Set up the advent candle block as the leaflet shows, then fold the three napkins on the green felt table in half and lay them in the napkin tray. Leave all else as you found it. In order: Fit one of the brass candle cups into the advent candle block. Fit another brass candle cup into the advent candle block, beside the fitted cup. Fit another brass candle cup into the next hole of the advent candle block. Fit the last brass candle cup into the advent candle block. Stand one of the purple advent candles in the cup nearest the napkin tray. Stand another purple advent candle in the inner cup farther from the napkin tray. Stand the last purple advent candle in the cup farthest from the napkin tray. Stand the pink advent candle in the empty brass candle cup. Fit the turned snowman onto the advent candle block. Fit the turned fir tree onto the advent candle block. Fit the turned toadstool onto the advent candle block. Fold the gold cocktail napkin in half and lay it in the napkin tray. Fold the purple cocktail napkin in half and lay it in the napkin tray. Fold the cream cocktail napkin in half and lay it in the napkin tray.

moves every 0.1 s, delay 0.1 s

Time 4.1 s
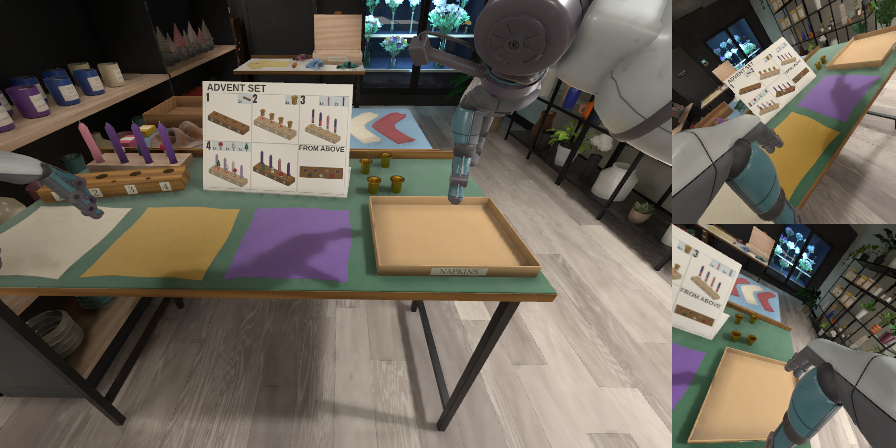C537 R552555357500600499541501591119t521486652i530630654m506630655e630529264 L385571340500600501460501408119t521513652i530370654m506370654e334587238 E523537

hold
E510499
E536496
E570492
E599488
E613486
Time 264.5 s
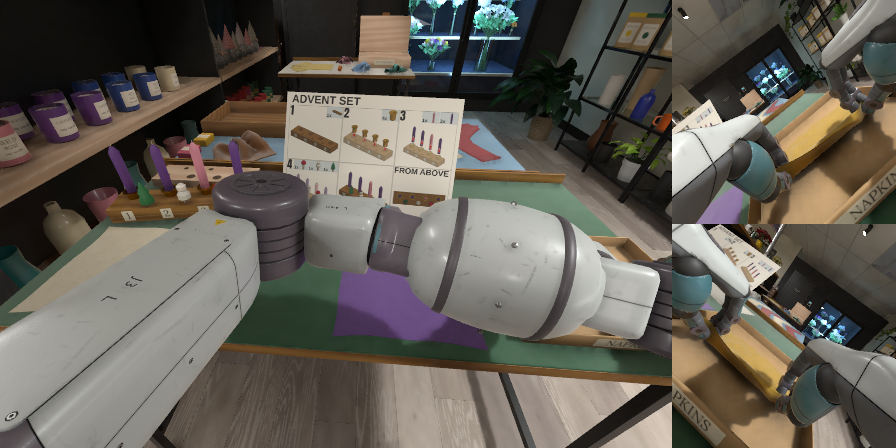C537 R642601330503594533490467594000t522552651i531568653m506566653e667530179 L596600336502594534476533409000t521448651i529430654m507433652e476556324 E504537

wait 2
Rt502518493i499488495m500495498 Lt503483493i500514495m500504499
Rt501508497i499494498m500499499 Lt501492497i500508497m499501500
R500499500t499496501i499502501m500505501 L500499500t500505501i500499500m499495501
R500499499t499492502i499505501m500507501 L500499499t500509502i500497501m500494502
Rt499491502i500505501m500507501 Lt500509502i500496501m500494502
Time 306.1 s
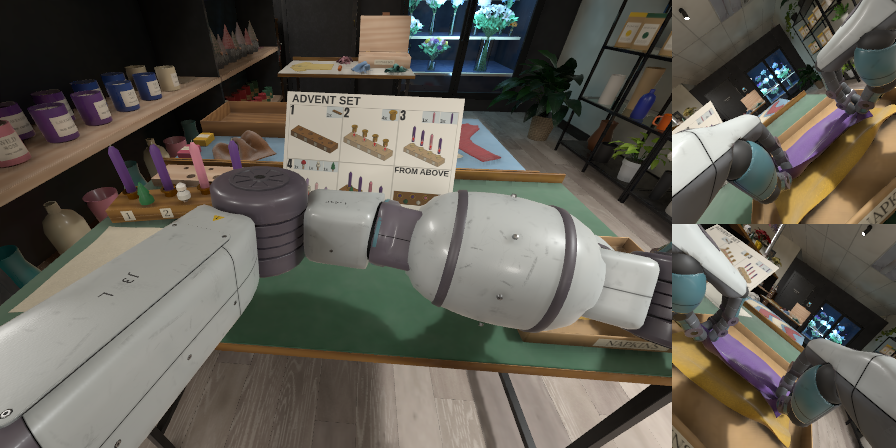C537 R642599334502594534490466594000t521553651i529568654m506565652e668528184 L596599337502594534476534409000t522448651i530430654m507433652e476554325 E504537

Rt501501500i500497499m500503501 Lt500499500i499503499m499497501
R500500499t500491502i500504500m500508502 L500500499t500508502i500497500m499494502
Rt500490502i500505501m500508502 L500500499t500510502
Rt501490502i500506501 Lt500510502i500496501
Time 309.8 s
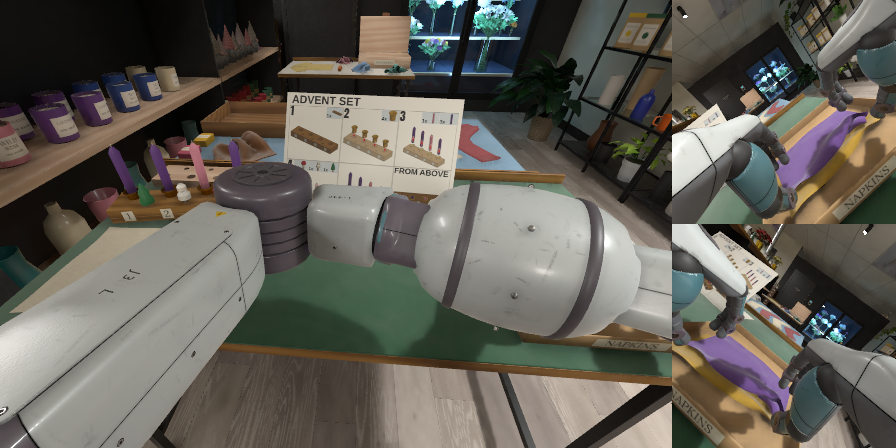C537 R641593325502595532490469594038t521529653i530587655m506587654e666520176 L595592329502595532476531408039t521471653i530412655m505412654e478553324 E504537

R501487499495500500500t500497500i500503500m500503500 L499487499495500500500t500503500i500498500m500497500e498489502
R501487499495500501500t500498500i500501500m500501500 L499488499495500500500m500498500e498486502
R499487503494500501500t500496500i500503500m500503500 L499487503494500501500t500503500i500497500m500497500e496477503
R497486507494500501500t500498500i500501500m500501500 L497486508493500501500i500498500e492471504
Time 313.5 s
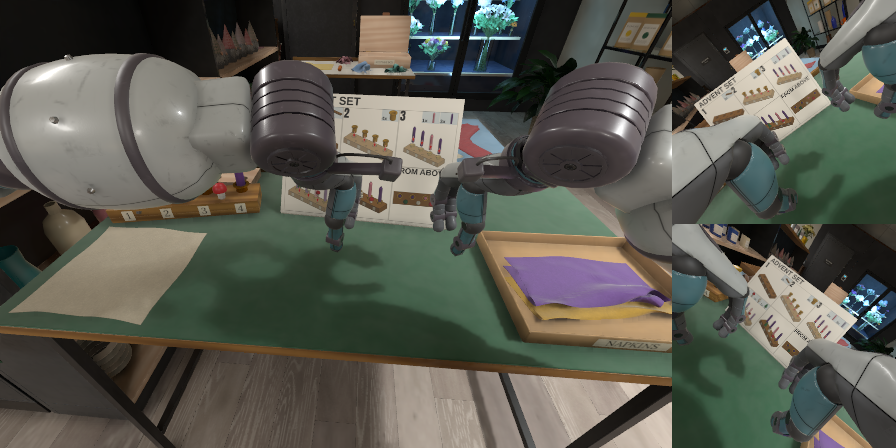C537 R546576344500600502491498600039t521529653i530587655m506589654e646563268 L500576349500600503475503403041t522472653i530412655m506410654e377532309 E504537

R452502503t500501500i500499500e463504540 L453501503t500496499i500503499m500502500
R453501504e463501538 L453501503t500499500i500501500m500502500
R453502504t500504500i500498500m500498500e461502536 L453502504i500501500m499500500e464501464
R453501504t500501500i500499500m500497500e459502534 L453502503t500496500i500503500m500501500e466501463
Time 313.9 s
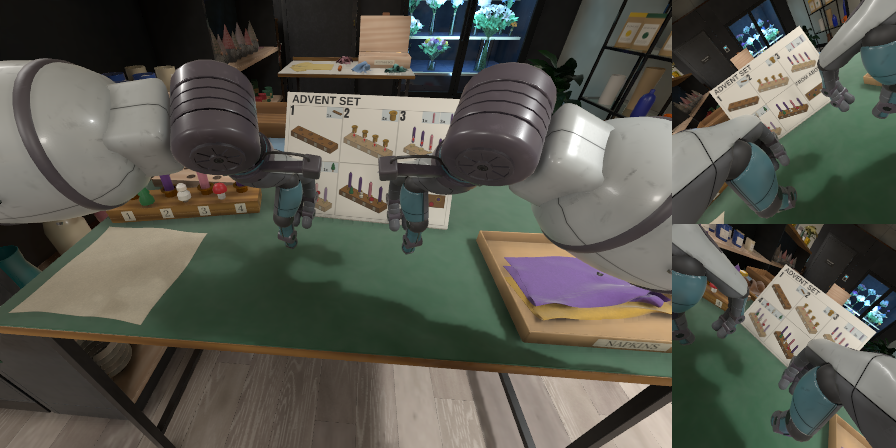C537 R527577345500600502492498600037t521530653i530586655m506588654e632565285 L480576350500600503474503404035t522469653i530415654m506412654e360534296 E504537

R453501503t500501500i500498500m500499500e459501531 L453501503t500499500i500501500m500502500e469501461
R453501503t500505499i500496499m500499500 L453501503499500500500t500499500i500501500m500501500
R453501503500500500500t500501500i500499500m500498500 L453501504t500496499i500503499m500502499
R453502504t500502500i500499500m500499500 L453502504t499500500i500500501m500502500
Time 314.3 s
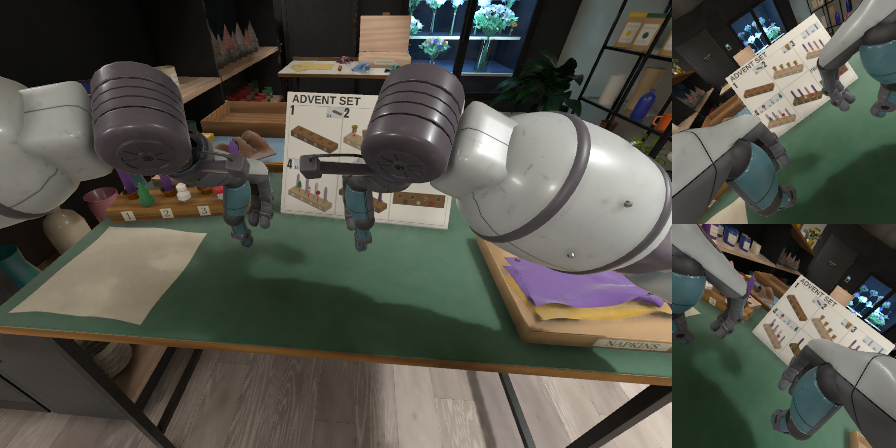C537 R508577347500600502492498600032t522532653i530583654m506586654e615566298 L461577352500600502474502404032t522468653i530416654m506414654e347534280 E504537

R453502504t500498501i500501501e461488524 L453502504i500500501m500500501
R453502504t500499500e465477523 L453502504t500497500i500502500m500501501
R453501504t500504499i500497499m500498500e462481521 L453501504t500501501i500500499m500502501
R452502504500500500500t500499500i500500499e457493518 L452502504i500499500m500502500
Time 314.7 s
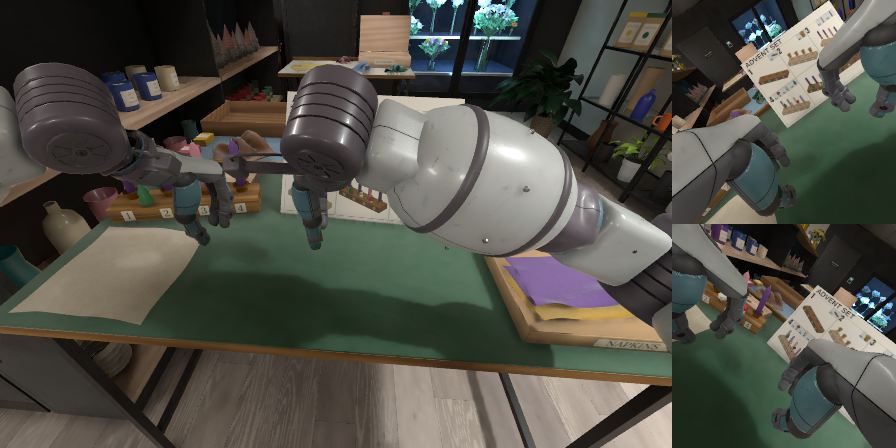C537 R491578348500600502492498600031t521533653i530583655m506585654e599562308 L444577353500600502474502403031t521467653i530417655m506415655e338536265 E504537

R451503505t500499500e454498516 L451503505t500502501
R450504505i500502501e454496514 L450504506
R449506504t500501500e459479514 L449505505i500501500
R449506504t500505500i500498500m500499500e461469513 L448505505500500500500i500501500
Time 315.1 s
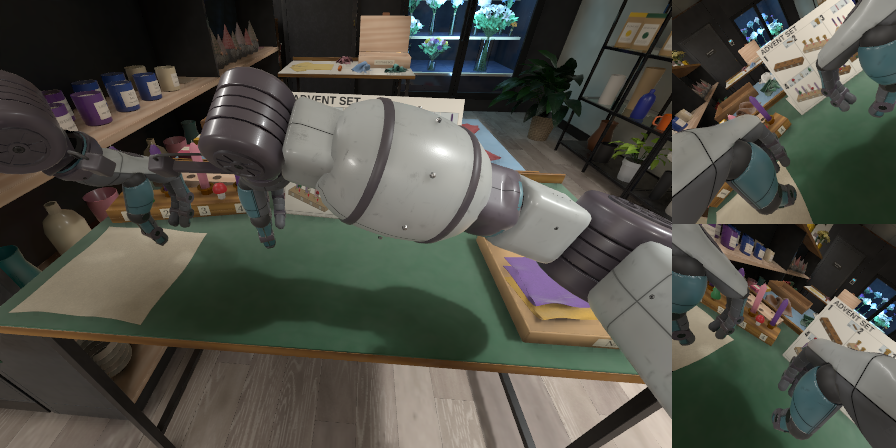C537 R469579351501600501492499600030t521533653i530583654m506583654e580559316 L422579355500600501474501404030t521467654i530416655m506417655e331536250 E504537

R449505504500500501500t500500501i500499500m500500501e458477511 L449506504
R450507504t500499500e455494507 L450507504
R451508505e454501504 L451509505t500499500m500501500
R453510505t500499500e456501502 L453509505
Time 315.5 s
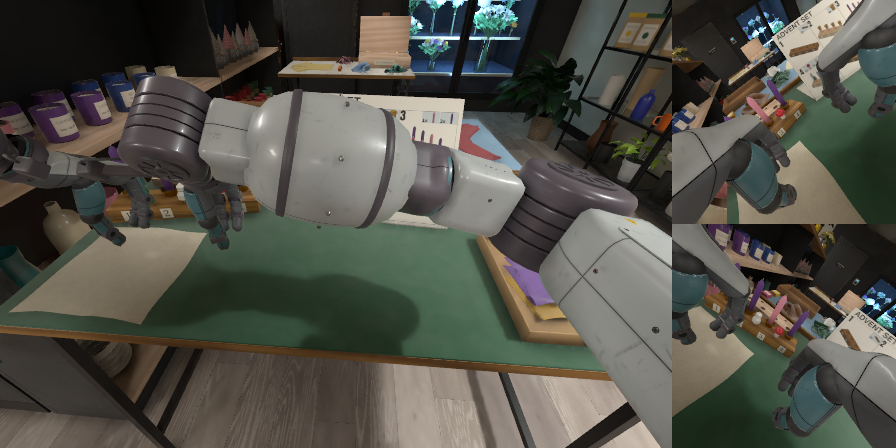C537 R448581353500600500492500600028t521534653i530582655m506583655e563550320 L401581357500600501474501404030t521467654i530417655m506417655e328537238 E504537

R455511504m500499499e459494501 L455510505
R458512504e464481501 L457511504
R461513504e468470501 L461512505500500500500
R465515504e470480499 L464515504
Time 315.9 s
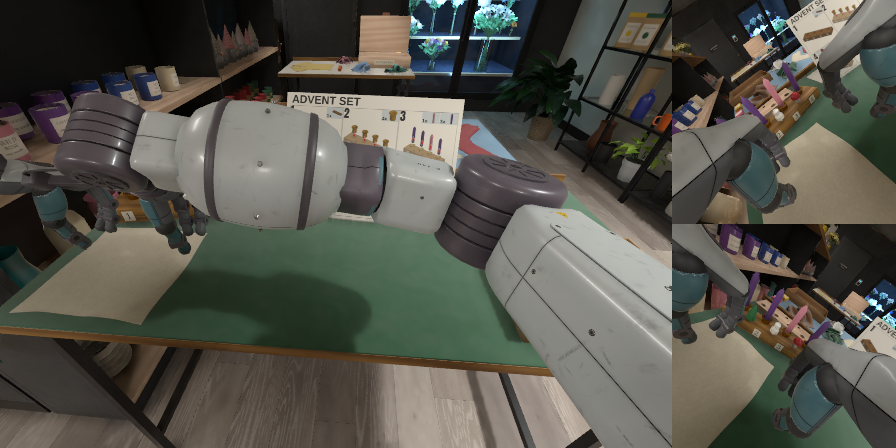C537 R429586355500600500492500600029t521533653i530583655m506582654e546548321 L383585360500600501474501404029t521467654i530417655m506418655e326537231 E504537

R470519504e473495498 L469519504
R476525503 L476524504
R483527502 L483527503
R488523502 L488523503
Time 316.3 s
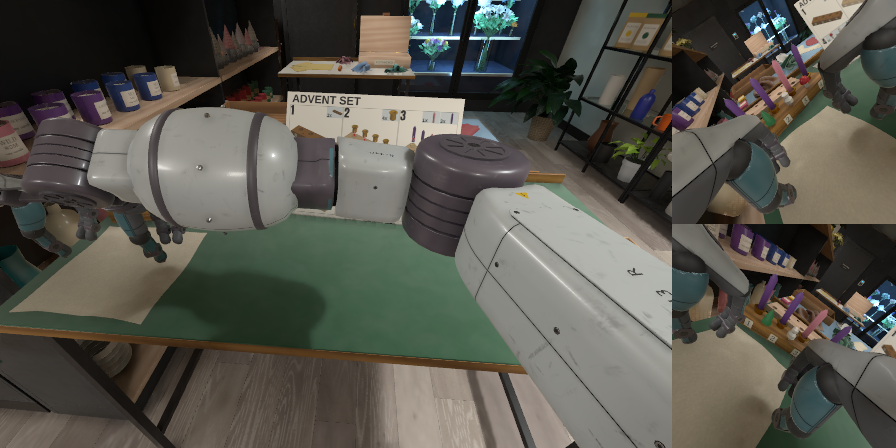C537 R416593356500600500492500600029t521533653i530583655m506582654e534543321 L370592361500600501473501404029t521467654i530417655m506418655e326537228 E504537

R493516502 L492516501
L497507500
R500502500
hold
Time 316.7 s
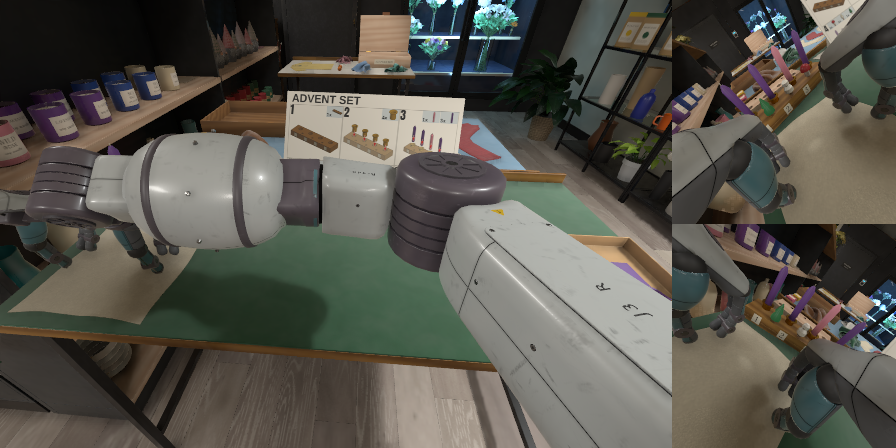C537 R413600357500600501492499600029t521533653i530583655m506582654e531548319 L366599362500600501473501404029t521466654i530417655m506418655e326538227 E504537

hold
R500503500 L500503501
R500505500 L500506501
R500507501 L500507501
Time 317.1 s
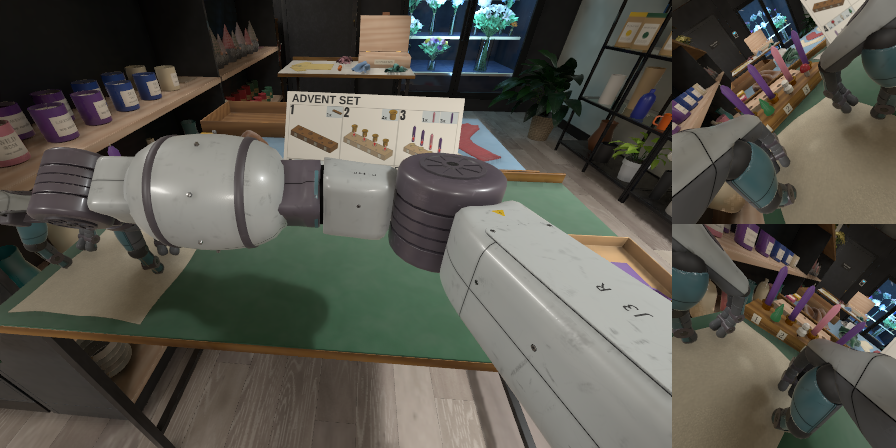C537 R413601357500600501492499600029t521533653i530583655m506582654e531548320 L366599362500600501474501404029t521466654i530417655m506418655e326538228 E504537

R500507501 L500506501
R500505501 L500505501
R500503500 L500504501
R500502500 L500503500
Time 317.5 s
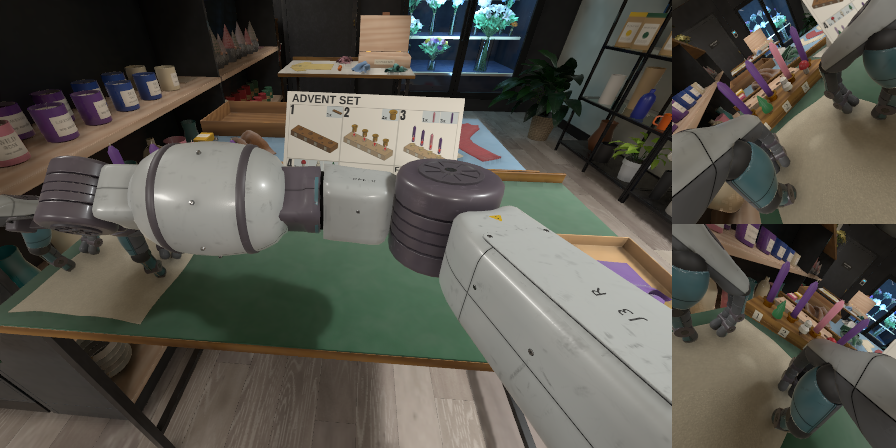C537 R413603357500600501492499600029t521533653i530583655m506582654e531550319 L366602362500600501474501404029t521466654i530417655m506418655e326538228 E504537

R500503500 L500503500
hold
R500502500 L500502500
R500502500
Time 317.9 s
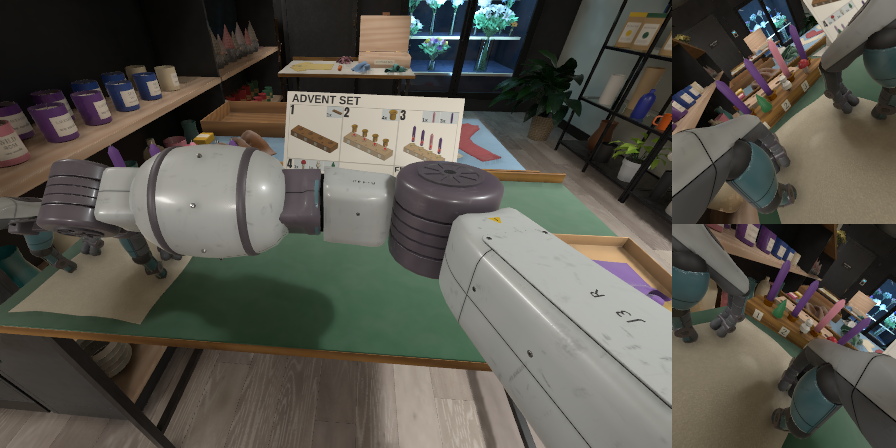C537 R413604357500600501492499600029t521534653i530583655m506582654e531550320 L366603362500600501474501404029t521466654i530417655m506418655e326538229 E504537

Lt500500499
hold
L500502500
L500502500
R500502501t500501500i500499500 Lt500501500i500501500
R500502502t500505499i500497499m500499500 L500502502t500496499i500504499m500502499
R500502503t501510498i500494499m500498500 Lt501489498i500508498m500504499
R499503503t501517496i500490498m500495499 L500502503t502482496i500512497m500506498
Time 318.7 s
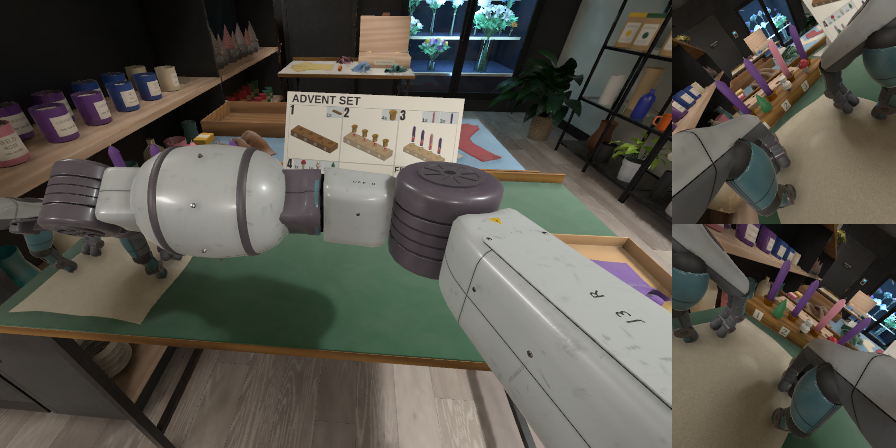C537 R413604357500600501492499600026t521535653i530581654m506582654e531550320 L366603363500600501474501404026t521465652i530419654m506419654e326538229 E504537

R499502503t502517495i500490497m500495498e499497500 L500502503t502479494i500514496m500507498
R500502503t502517495i500489497m500494498 Lt499508502i500496502m500499501
R500501503m500495499 L500501502t498511504i500495503m500501502
R500501502t500509497i500494498m500495499 L500501502t499512504i500493502m500497502
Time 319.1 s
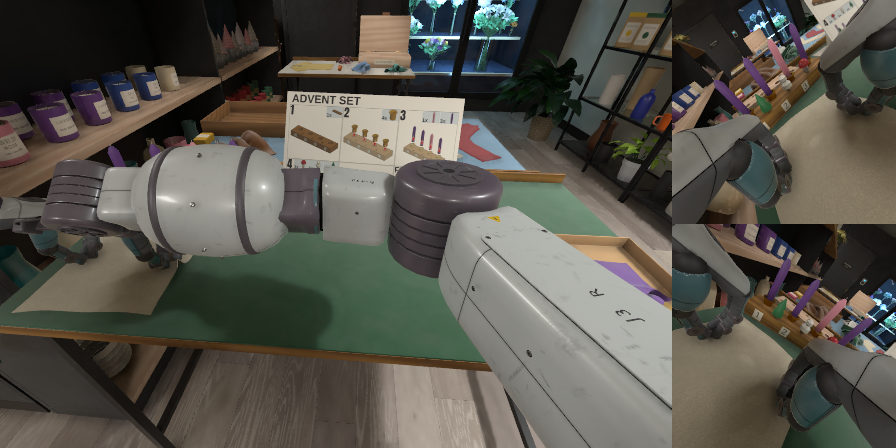C537 R413605358500600501492499600000t523553648i530569651m506575652e531550319 L366604364500600501473501404007t522454651i530429653m506424653e326538230 E504537

R500501502t500507498 L500502503t500497500i500501500m500501500
R500501502t500503499i500496499m500498500 Lt501488497i500507498m500504499
Rt500501501i500498500 Lt501486497
Rt500499501i500499500m500500501 Lt501490497m500503499
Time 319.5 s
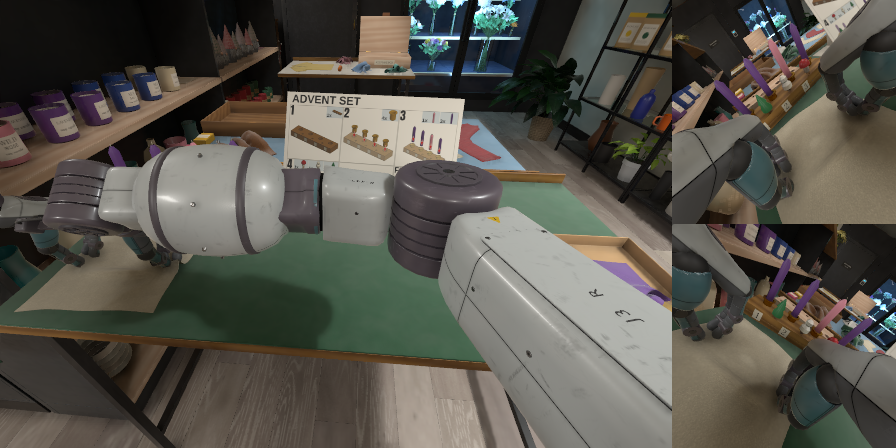C537 R413605359500600501492499600000t523555648i530569652m506572652e531550320 L366604364500600501473501404005t522453651i530430653m506426653e326538231 E504537

Rt500496502i500500501 Lt499509503i500493502m500498501
Rt500495502i500501501m500501501
Rt499494502i500501501 Lm500497502
Rt499495502i500502501m500501501 Lt499508502i500495502m500497502
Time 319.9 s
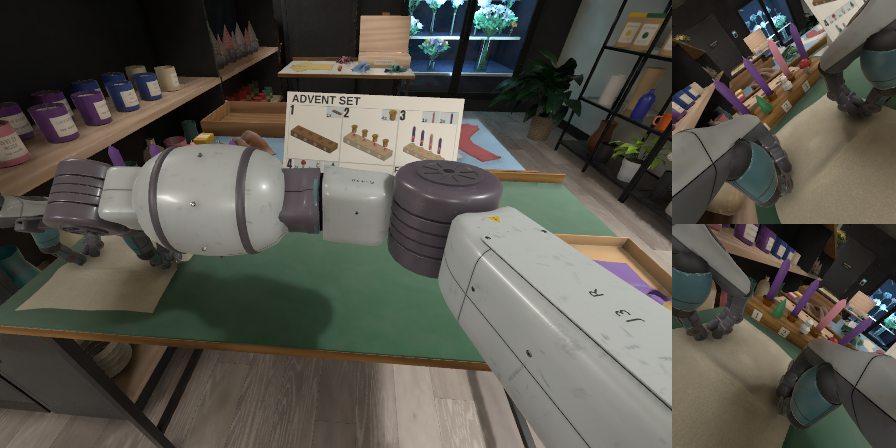C537 R413605359500600501492499600000t522551651i530569653m506572653e530550320 L366604364500600501473501404007t522454652i530427654m506426654e326538231 E504537

Rt499496502 Lt499508501i500497501
Rt500495502i500503501 L500502500t499508501
R500498501i500502501 L500500500t500507501
R500496500 L500497500i500498501
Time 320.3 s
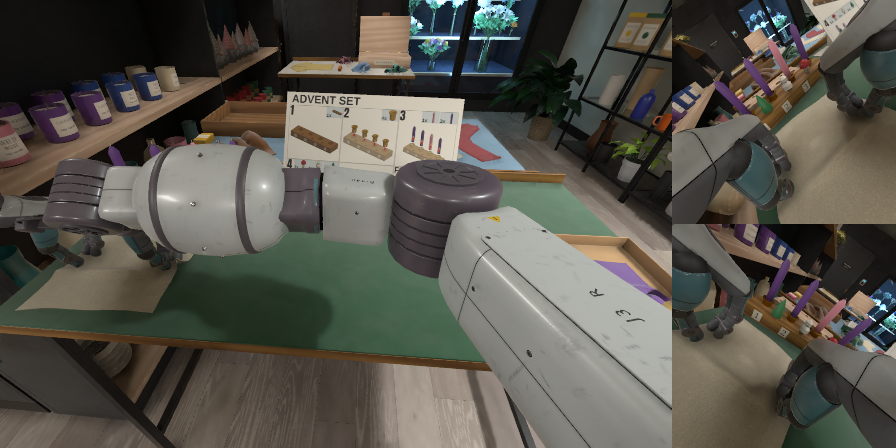C537 R413605359500600501492499600003t522548652i530571654m506573654e531550320 L366603364500600501474501404014t521459653i530425654m506425655e326538231 E504537

R500494500t499496501i500502501 L500495500t500503501
R500494500t499496500i500503500m500502500 L500494500t500499500i500499500m500498500
R500496500t500494500i500505500m500505501 Li500500499m500500499
Rt500495500
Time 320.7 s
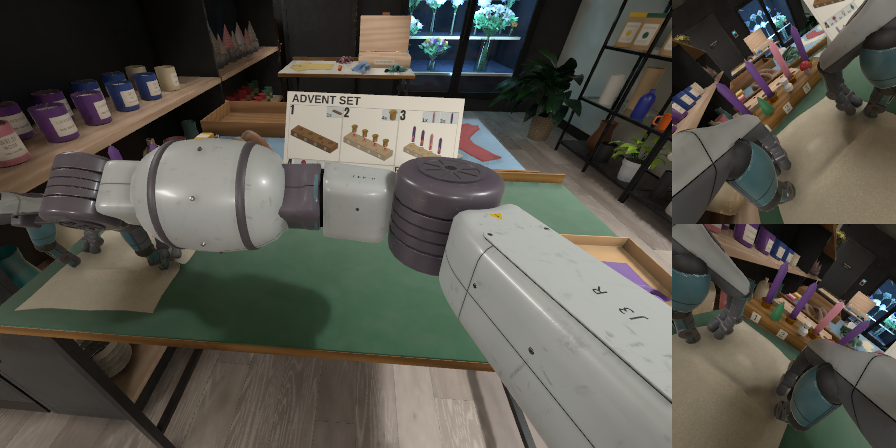C537 R413603359500600501492499600010t521543653i530573655m506574654e531549320 L367602364500600501474501404020t521463654i530423655m506423655e326538230 E504537

L499500500t500498500
Rm500501500 Lt500499500
hold
Rt500498500i500502500m500502500 Lt500501500i500499500m500499500
Rt500497500i500503500 L500500499
Rm500502500
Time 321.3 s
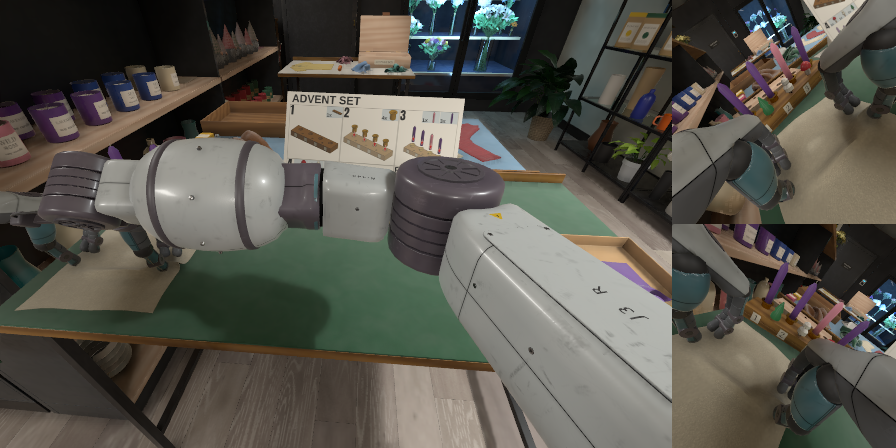C537 R413603359500600501492499600020t521538653i530578655m506578655e531549320 L366601364500600501474501404018t521461653i530423654m506423655e326538230 E504537

Lm500499500
Rt500498500i500502500m500502500 Lt500502500i500498500m500498500
Rt500497500i500503500m500503500
Li500499500
L500500499
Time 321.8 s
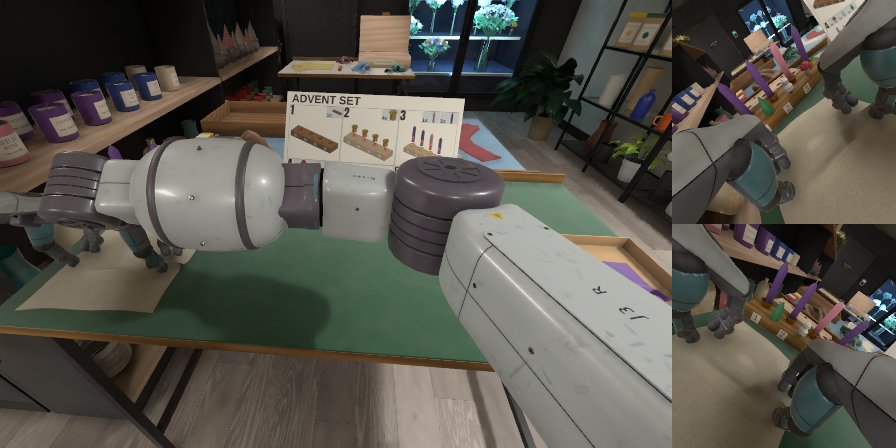C537 R413603359500600501492499600027t521534653i530582655m506582655e531549320 L366601364500600501474501404022t521463653i530421654m506421655e326538230 E504537

Rt500498500i500501500m500502500 Lt500502500i500499500m500498500
Rt500497500i500502500m500503500
Lm500499500
hold
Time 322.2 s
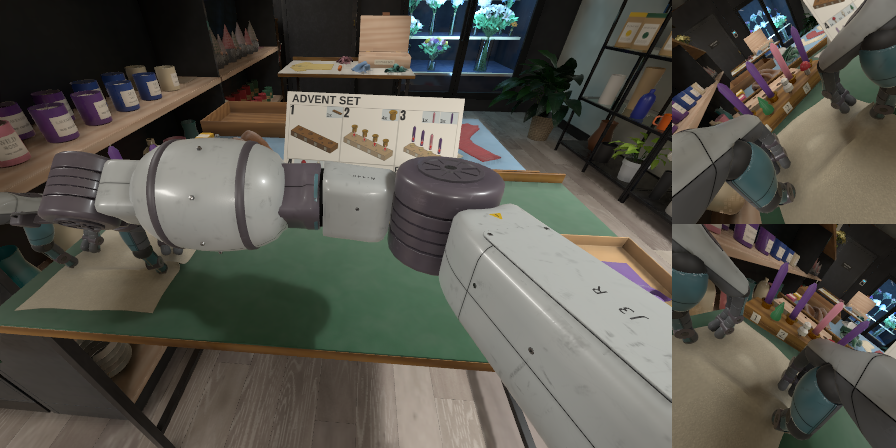C537 R413603359500600501492499600032t521532653i530584655m506584655e531549320 L366601364500600501474501404025t521465653i530420654m506419655e326538230 E504537

Ri500502500m500501500 Lt501501500i500498500m500499500
Rt501497500i500503500m500502500 L500500499
Rm500502500
hold
Ri500501500m500502500 Lt500502500i500498500m500498500
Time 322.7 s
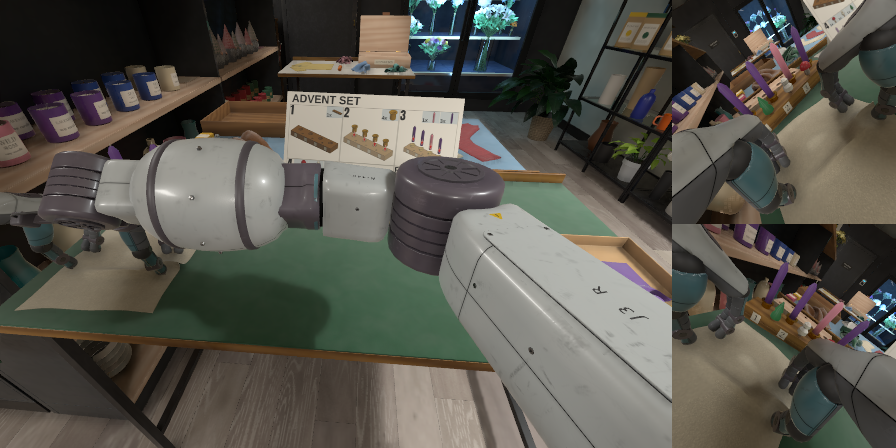C537 R413603359500600501492499600039t521528653i530587655m506587655e531549320 L366601363500600501474501404028t521466653i530418654m506418655e326538229 E504537

Rt500497500i500503500m500503500
L500500499i500499500
hold
hold
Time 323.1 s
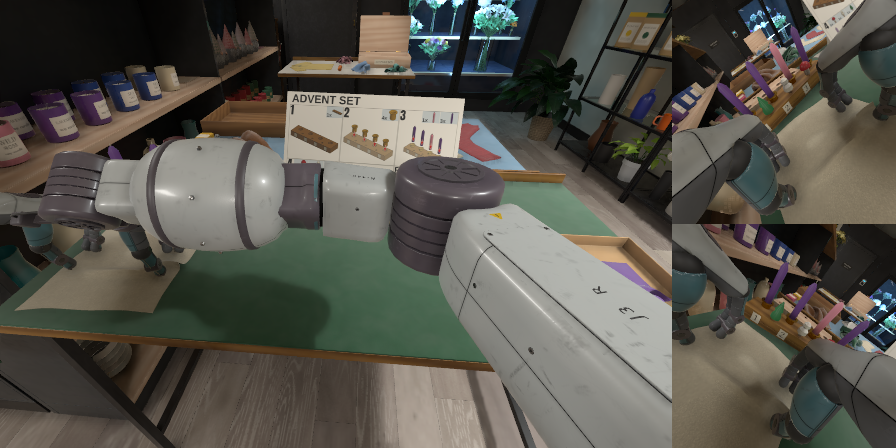C537 R413603359500600501492499600045t521526653i530590655m506590655e531549319 L366601363500600501474501404031t521468654i530416654m506416655e326538229 E504537

R500502500 L500502500
R500503500 L500503500
R500504500 L500504500
R500504500 L500504500
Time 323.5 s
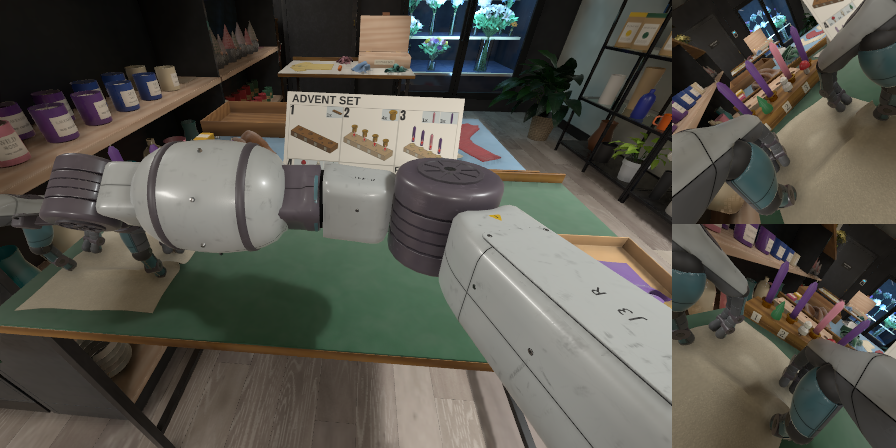C537 R413603359500600501492499600045t521525653i530591655m506591655e531549319 L366602363500600501474501404031t521468653i530416654m506416655e326538229 E504537

R500504500 L500504500
R500503500 L500504500
hold
hold
R500502501
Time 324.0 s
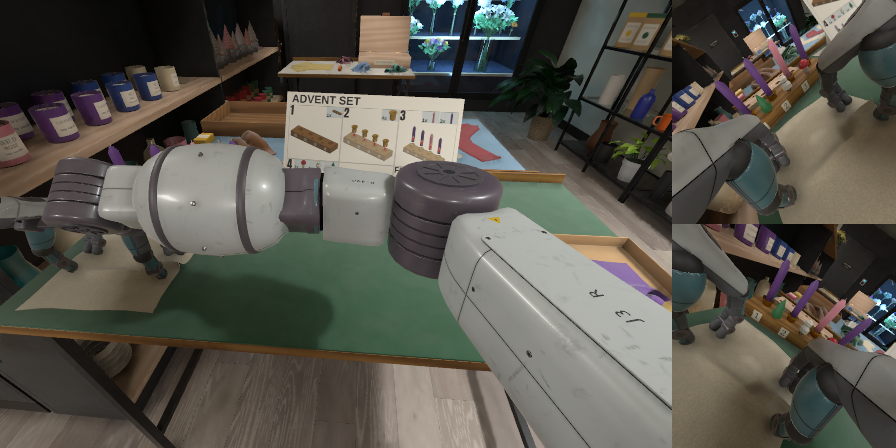C537 R413605359500600501492499600045t521525653i530591655m506591655e531550320 L366603363500600501474501404031t521468653i530416654m506416655e326538229 E504537

hold
Rt500501501i500499500m500499500
Rt500503500i500498500
R500502502t500507499i499496499m500497499
R500502503t500511498i499493499m500496499
R500502504t501514498i500492499m500495499
Rt501515497i500491498m500495499
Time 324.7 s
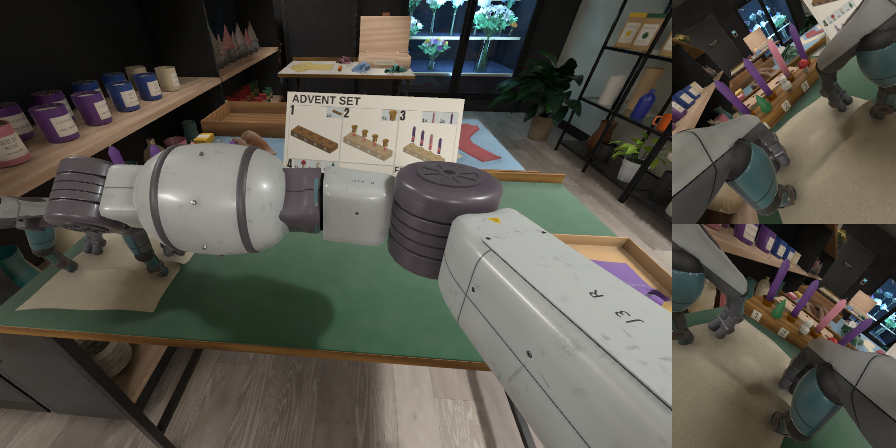C537 R413605360500600500492500600037t522529653i529586654m506588654e531550320 L366603363500600501473501404031t521468653i530416654m506416655e326538230 E504537

R499501503t501512498i500493499m500495499
R499501503t500505499i500497499 Lt501500499
R499501503i500499500m500497500
Rt500501500i500498500m500497500
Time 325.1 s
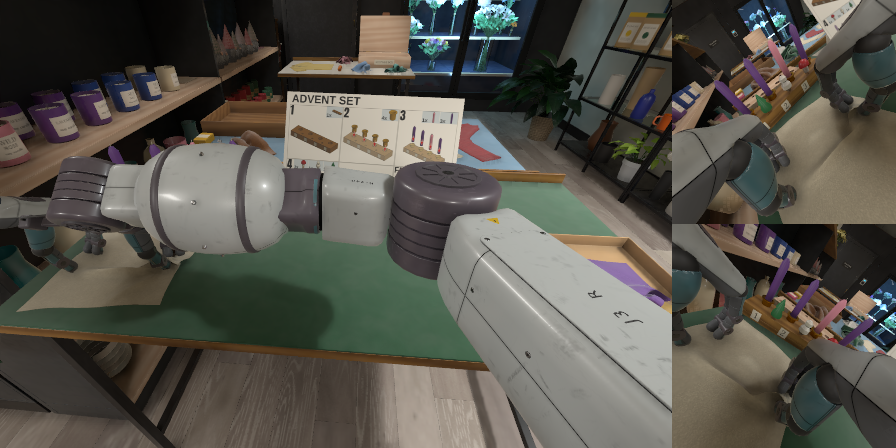C537 R413605361500600501492499600016t523544650i530577652m506582653e530550319 L366603363500600501473501404032t521468653i530416654m506416655e326538229 E504537

R500500502 Lt501500500m500501500
R500501503t500504499i500496500m500497500 L499502501t500501501
Rt500504499m500497500 L500502502t500495499i500504499m500503499
R499501502t500504500i500497500m500497500 L500502503t501486497i500509498m500505498
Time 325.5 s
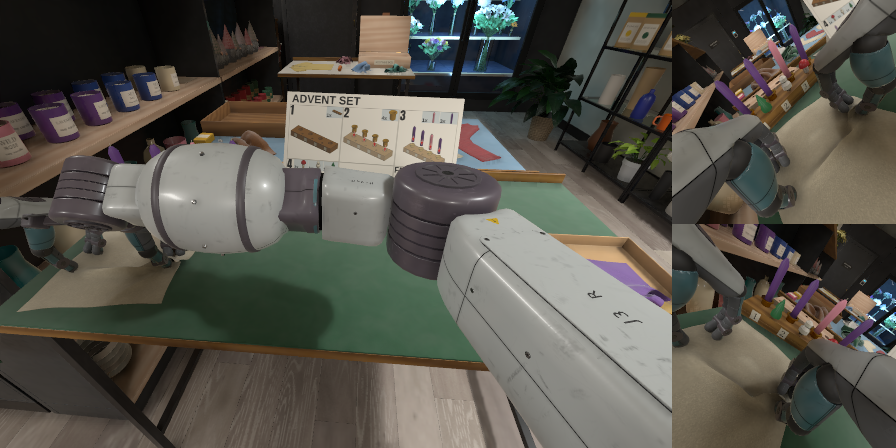C537 R413605362500600501492499600011t523545650i530574653m506578653e530550319 L366603363500600501473501404031t522469653i530417654m506417655e326538229 E504537

R499501502t500503500i500497500m500497500 L500503503t502476493i499515496m500508497
R499501503t500504499i500497499 L500502503t502478494i499513497m500507498
Ri500497500m500497500 L500501502t501485496i500509498m500506499
R500501502t500502500 L500501502i500506498m500505499
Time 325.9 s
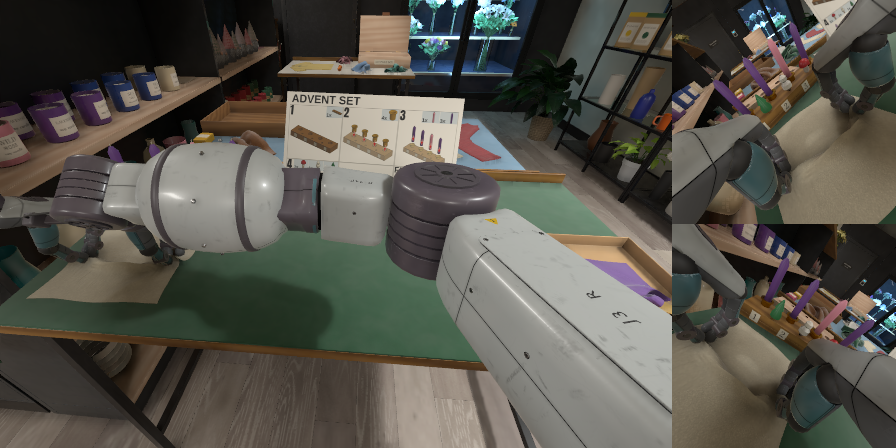C537 R413605362500600501492499600004t523549650i529571652m506575653e530550319 L367604364500600501473501404001t523448648i529430651m506424652e326538230 E504537

R500501502i500499500 L500501503i500506498m500504500
R500501502m500499500e499496500 Lt500496499
Rt499499501i500501501 Lt500499501i500503500
Rt499497501i500502501m500500501 Lt500502502i500501501m500500501
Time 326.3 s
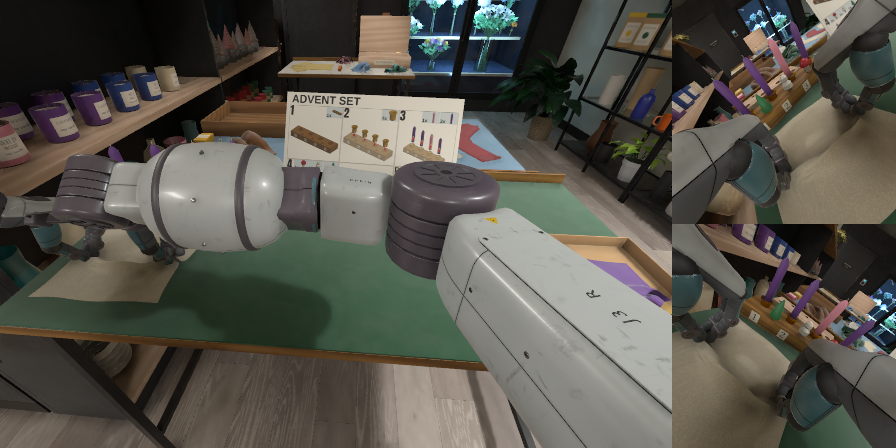C537 R413605363500600501492499600002t523550650i529570652m506573653e530550319 L366604365500600501474501404000t522446648i529432651m506430651e326539231 E504537

Rt499496502i500502501m500501501 Lt500505502i500500501
Rt499496502 Lt500506502i500499501m500499501
Rt499496502i500503501 Lt500506502i500498501m500499501
Rt499495501m500500501 Lt500505502i500497501
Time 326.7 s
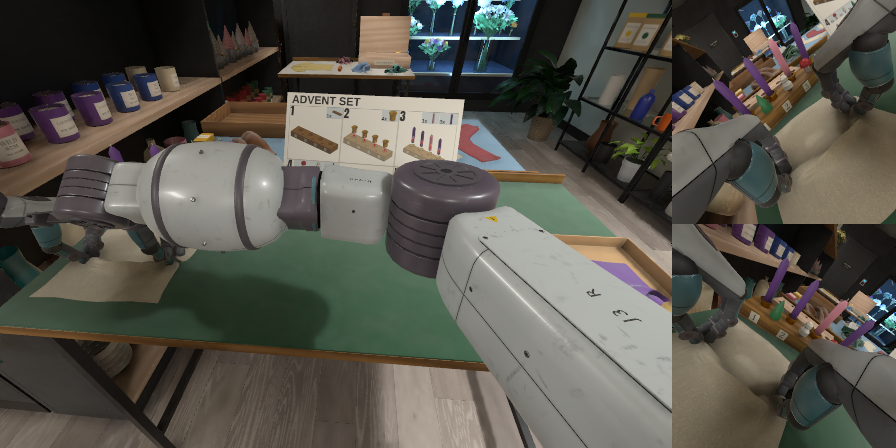C537 R412605363500600501492499600004t522548651i529571653m506573654e530550319 L366604365500600501474501404000t522450650i529432652m506430652e326539231 E504537

Lt500505502i500496502m500499502
Lt500506502
hold
Rt500497501
hold
Rt500500501i500499500
R500502501t500503499i500497499m500498499 L500502499t499505501i500496501m500496501
Rt501507498i500494499m500497499 L500502498t499506502i500495501m500495501
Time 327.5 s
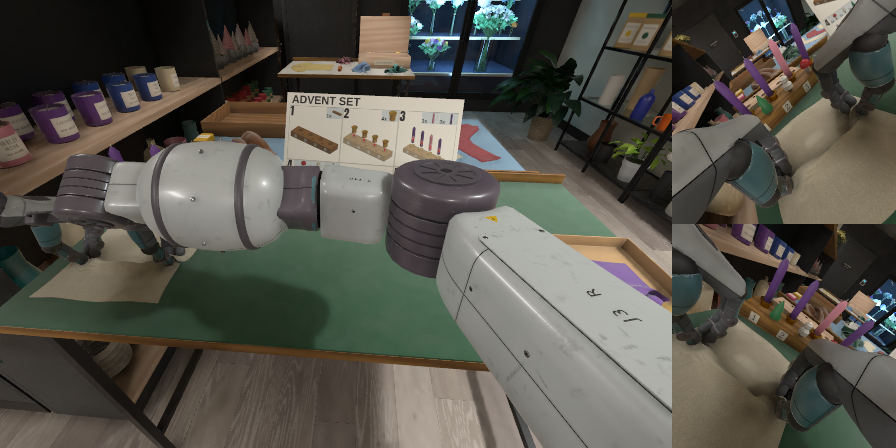C537 R412605363500600501492499600007t522546652i529573654m506573654e530550320 L366604365500600501474501404004t522454652i529430654m506430654e326539232 E504537

R500503502t501513496i500491498m500495498 L500502497t499509502i500491501m500491501
R500502503t502518493i500489496m501494497 L500502497t500505501i501495500m500495500
R500502503t502519493i500489496m501494498 L499502497t500510501i501493500m500493500
Rt502520492i500488495m500495498 Lt500507501i501497500m500499500
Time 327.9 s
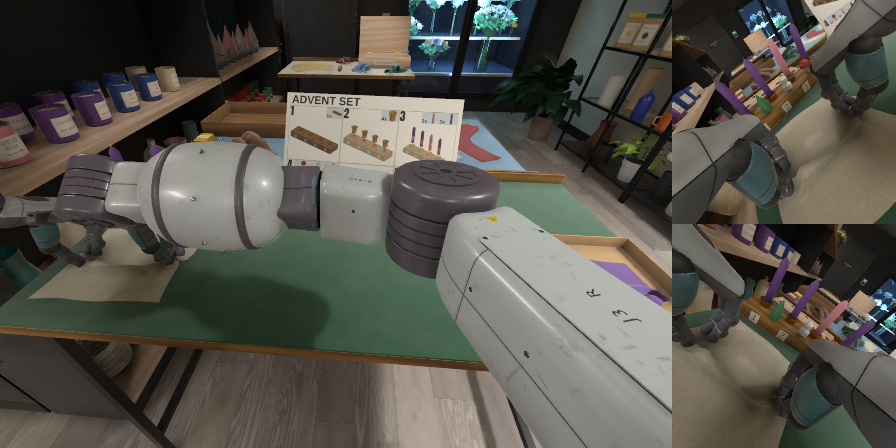C537 R412605364500600501492499600000t522549651i530568653m506569653e530550320 L367604365500600501474501404015t521458653i530423654m506422655e326539231 E504537

Rm500495498 L498502497t500511501i500496500m500496500
Rm500495498 L499502497i500499500m500499500
Ri499487495 L499502497t500513500i499496500m500495500
R500502501 L499502497t500510500i500498500m500498500
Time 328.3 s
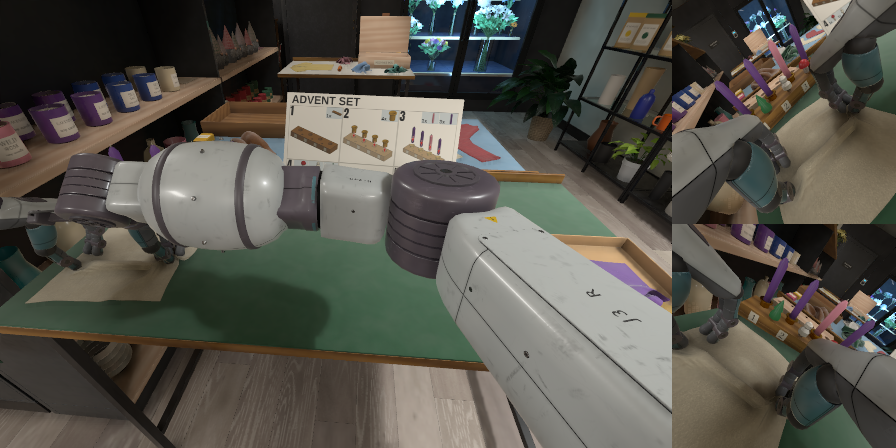C537 R412605364500600501492499600000t523550651i530568653m506568652e530550319 L366604364500600501473501404025t521464653i530419654m506419654e326538230 E504537

Rt502520492 L498502497t501512500i500495500m500495500
L498502497t500508501m500497500
L499502497t500510500i500494500m500494500
Rm500496499
